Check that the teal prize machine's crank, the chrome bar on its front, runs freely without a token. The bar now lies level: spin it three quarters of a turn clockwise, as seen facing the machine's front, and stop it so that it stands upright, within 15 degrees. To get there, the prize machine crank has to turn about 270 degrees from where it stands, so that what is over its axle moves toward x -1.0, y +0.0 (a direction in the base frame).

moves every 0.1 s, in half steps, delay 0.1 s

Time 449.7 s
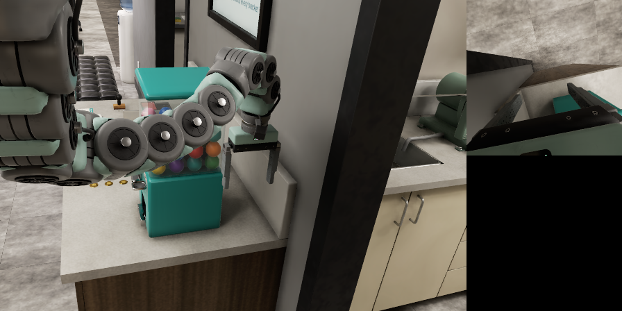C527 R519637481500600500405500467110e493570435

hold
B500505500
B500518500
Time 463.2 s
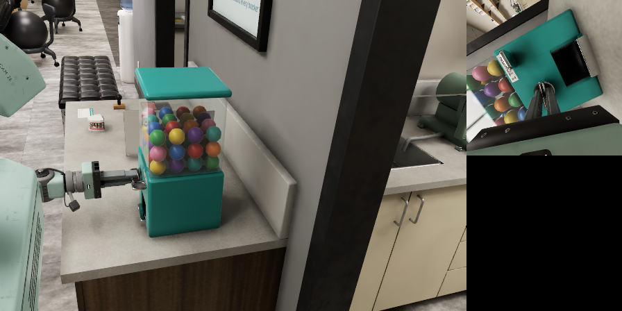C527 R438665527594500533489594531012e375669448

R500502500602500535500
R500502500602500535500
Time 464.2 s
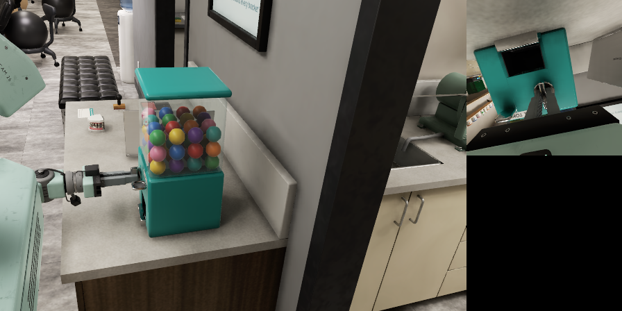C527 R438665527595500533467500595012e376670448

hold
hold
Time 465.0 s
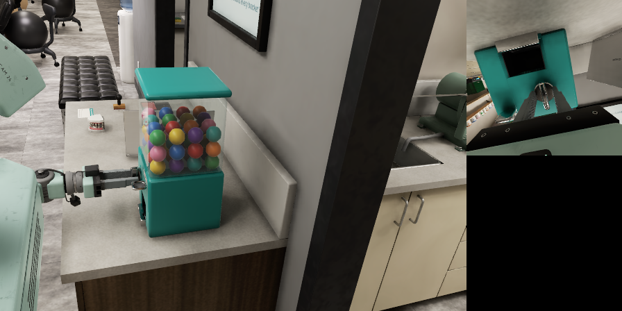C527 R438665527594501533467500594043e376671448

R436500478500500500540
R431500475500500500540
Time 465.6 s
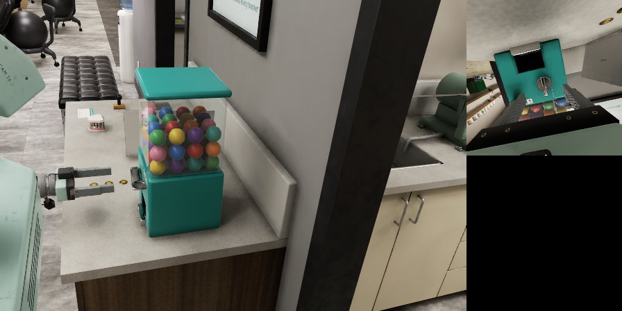C527 R420665520594500533467500594094e364669443

hold
R500500500
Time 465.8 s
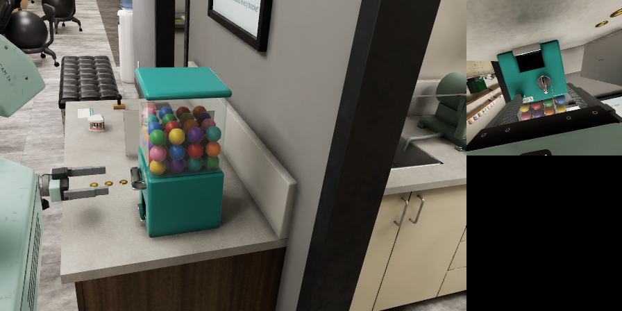C527 R417665519594501533467500594110e362668442

hold
hold
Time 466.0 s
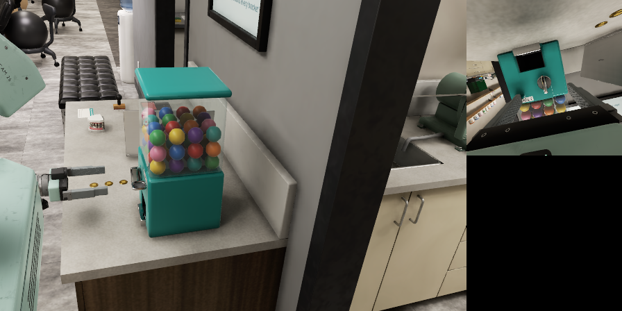C527 R417665519594501533467500594110e362668442

hold
hold
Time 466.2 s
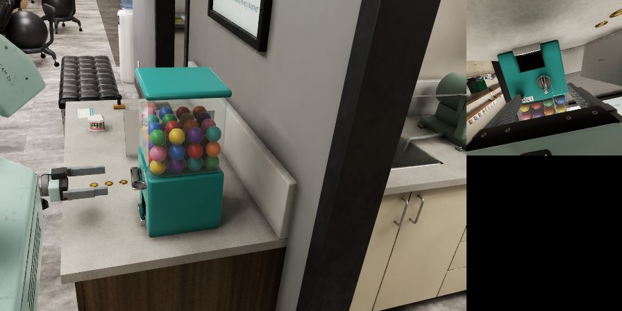C527 R417665519594501533467500594110e362668442

hold
hold
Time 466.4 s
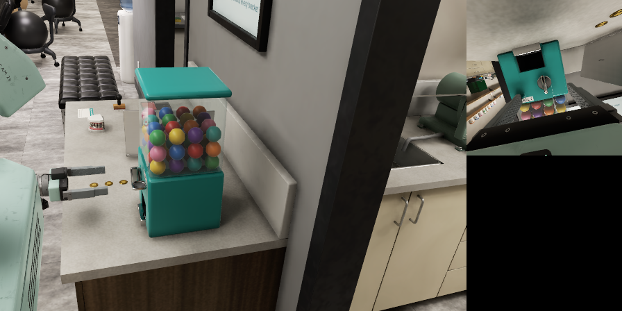C527 R417665519594501533467500594110e362668442

hold
hold
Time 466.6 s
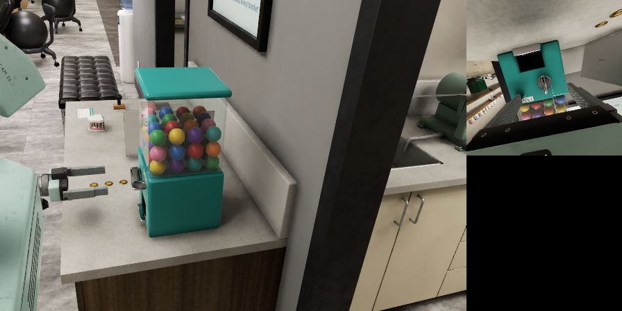C527 R417665519594501533467500594110e362668442

done
